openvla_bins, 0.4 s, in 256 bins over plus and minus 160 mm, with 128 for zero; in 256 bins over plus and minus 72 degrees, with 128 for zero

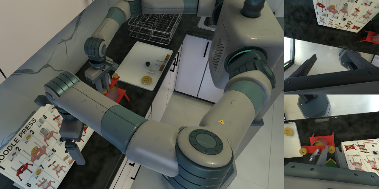R -184 -19 1077, 0 64 77, -60 62 -51, 28. L -184 152 731, 0 64 77, 6 -77 63, 128. Camera 1891, 0 -64 -77

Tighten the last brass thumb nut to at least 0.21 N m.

129 128 128 128 173 183 0 128 128 128 128 128 128 255
